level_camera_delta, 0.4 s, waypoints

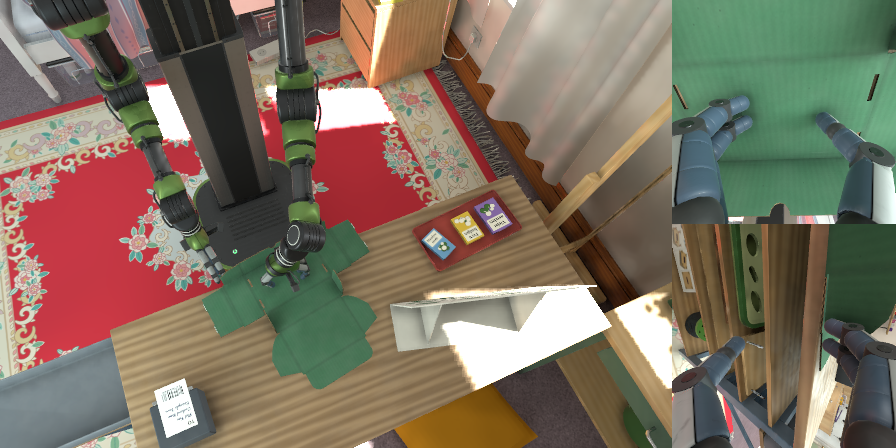R -324 1357 475, 46 58 -68, 33 -82 -47, 85, tips 0 -52 146, 12 50 147, -12 50 147. L -121 1319 446, 1 100 -1, -92 1 -39, 70, tips 0 43 145, 12 -44 146, -12 -42 146. Base. Camera 2198, 1 91 42, 100 -1 0

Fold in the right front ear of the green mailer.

R502500498501500500501t500500500i500500500m500500500 L501510504501500500508t500505501i500497500m500495501 B500500500
